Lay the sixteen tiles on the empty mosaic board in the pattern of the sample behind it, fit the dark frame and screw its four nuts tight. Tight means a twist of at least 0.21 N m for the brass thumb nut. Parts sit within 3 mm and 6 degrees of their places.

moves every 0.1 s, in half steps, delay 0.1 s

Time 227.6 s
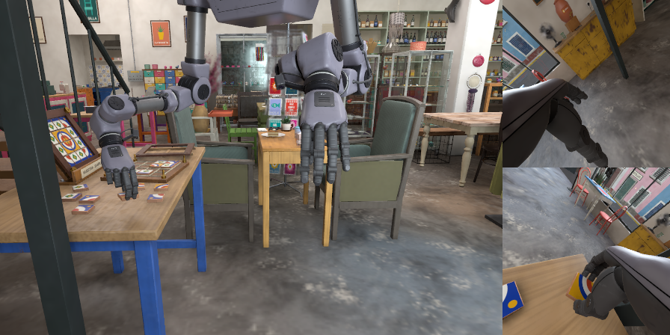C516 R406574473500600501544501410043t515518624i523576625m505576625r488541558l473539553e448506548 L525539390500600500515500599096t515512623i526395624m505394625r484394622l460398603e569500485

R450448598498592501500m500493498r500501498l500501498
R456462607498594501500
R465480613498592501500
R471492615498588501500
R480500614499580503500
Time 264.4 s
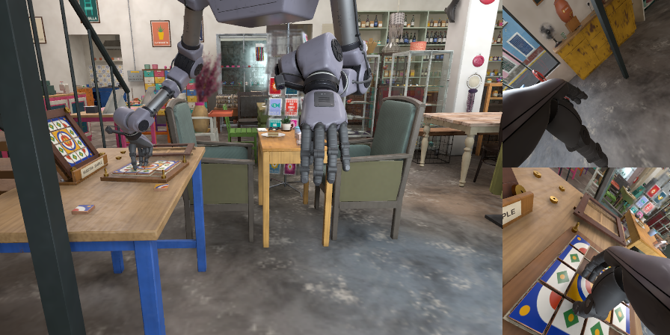C516 R382585570498599490514510598052t515513624i523579625m505580625r488543556l472540551e437485580 L525539390500600500515500599096t515512623i526395624m505394625r484394622l460398603e569500485

R492468445502472499500t500499500r500499506l501498506
R490476413503456501500r500499506l500499505
R489486390503444501500r500499505
R488496374503438501500l500500502
R485500370503436501500l500500501
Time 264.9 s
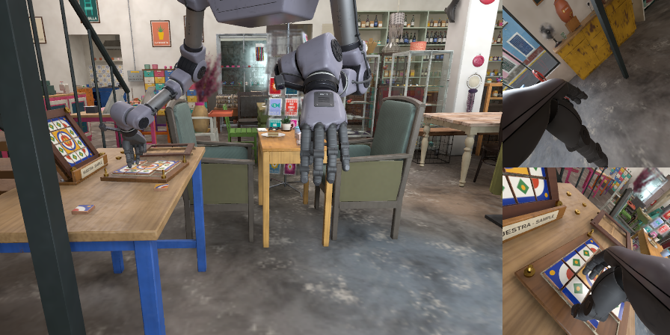C516 R380579550502600492479508597058t515510624i524583625m505583625r489540565l473538558e444494571 L525539391500600500515500599096t515512623i526395624m505394625r484394622l460398603e569500485

R485502370504434502500
R487500369502432503500
R488500366502432503500
R487502369502434503500
R488504366502432503500
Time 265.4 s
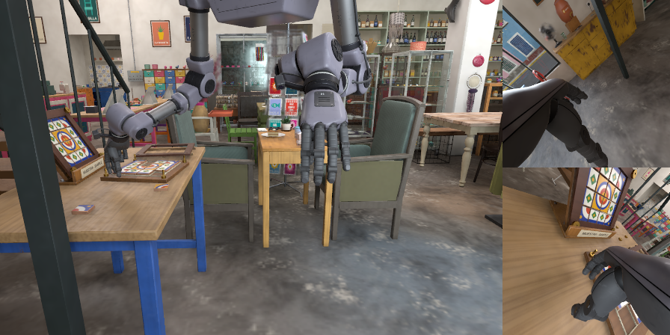C516 R376579517504600497428505570058t515510624i524583625m505583625r489540566l473538559e454506549 L525539391500600500515500599096t515512623i526395624m505394625r484394622l460398603e569500485

R487504369501434504500
R487512369499432506500
R488524371499434506500
R490536389499444503500
R492540409498454501500
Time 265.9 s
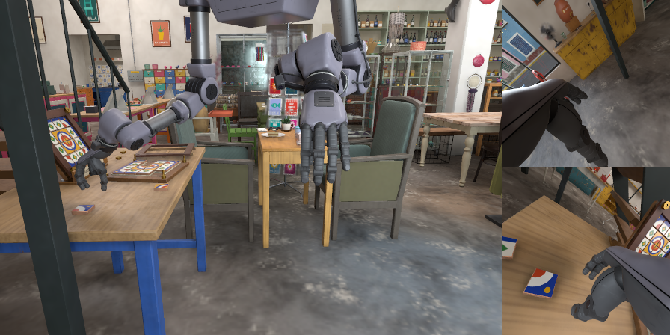C516 R373582485501600501402501519058t515510624i524583625m505583625r489540566l473538559e455510530 L525539390500600500515500599096t515512623i526395624m505394625r484394622l460398603e569500485

R493532440498468501500
R498520465498480501500
R499510488
hold
hold
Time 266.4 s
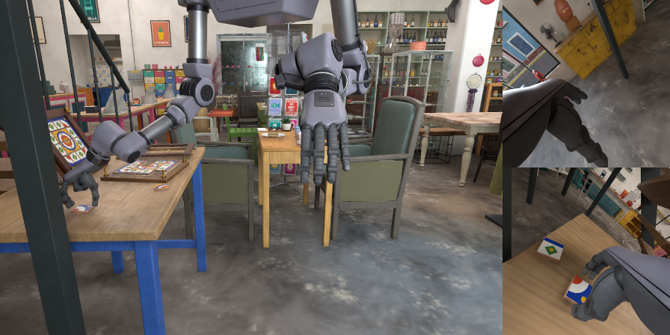C516 R372588473500600501400500498058t515510624i524583625m505583625r489540566l473538559e453511524 L525539391500600500515500599096t515512623i526395624m505394625r484394622l460398603e569500485

R500500500
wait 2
R500512500t500504500i500496500m500496500
R501520502t500507500i499493500m500493500
R501516502t500510500i499490500m500490500
R498506501t500511500i499490500m500490500
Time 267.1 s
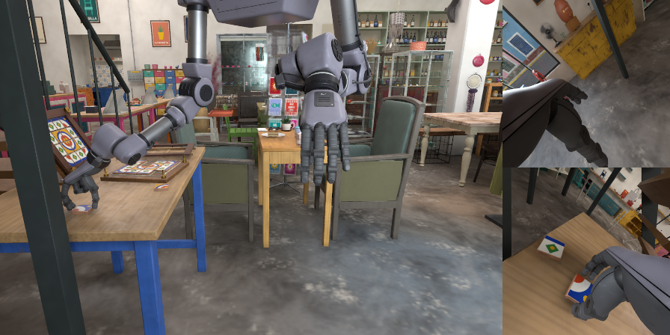C516 R372591473500600500400500498048t515515625i523578625m505578625r489540566l473538559e453511523 L525539390500600500515500599096t515512623i526395624m505394625r484394622l460398603e569500485

Rt500503500i500499500m500499500
R500502500t501509498i500498499m500498498r500500498l500500498
Rt502516497i500496499m500496498r500500497
R501500502498502501500t501514497l500500497
R506494513498508501500t501515498i499492499m500492499r500500497
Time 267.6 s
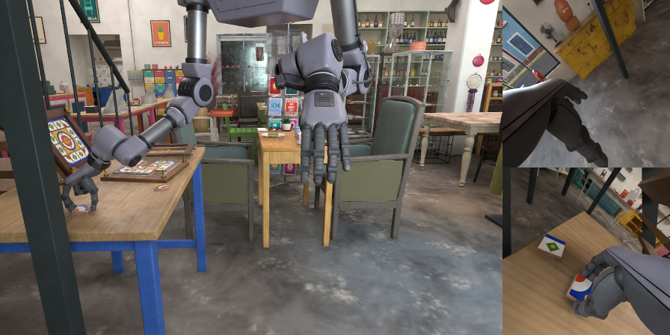C516 R372591473500600500400500498044t515518624i523576625m505576625r489540564l473538557e453511523 L525539390500600500515500599096t515512623i526395624m505394625r484394622l460398603e569500485

R512484528501516502500t501514498m500492498r500500497l500500498
R525470555501534502500i499491499l500500498
R534460580501550504500r500500497l500500498
R544460603501564504500
R551466615503572505500r500501497l500501498
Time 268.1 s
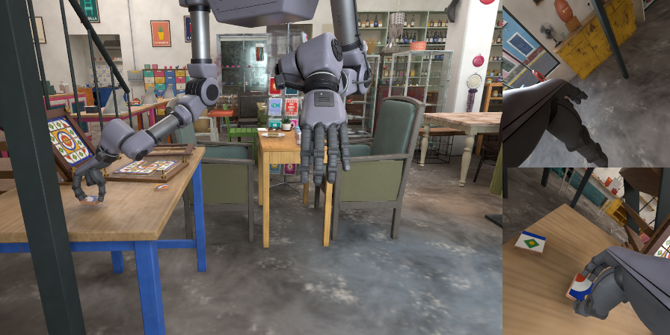C516 R377584486498600500403498526043t515517624i523575625m505576625r489540559l473538554e461510533 L525539390500600500515500599096t515512623i526395624m505394625r484394622l460398603e569500485

R553480623503576505500
R553492623505576504500
R553498623507578503500r500501499l500501498
R552500621507578503500
R553500623507578503500
